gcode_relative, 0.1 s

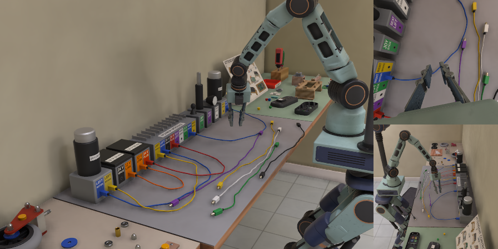R 483 -57 90, 19 -32 -93, -86 -50 -1, 26. Base. Camera -190 1489 661, 48 -81 -33, -86 -50 -3

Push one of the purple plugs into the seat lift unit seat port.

G91 G1 X-10.4 Y-17.4 Z-0.6 A0.1 B0.0 C-4.0 S26.4
